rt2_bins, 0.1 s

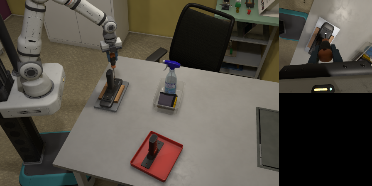R 470 133 236, 0 0 -100, 97 25 0, 31. Base. Camera 551 -1079 1199, 4 69 -72, 100 -7 -1

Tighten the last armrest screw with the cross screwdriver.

0 128 128 126 128 129 149 205 128 128 128
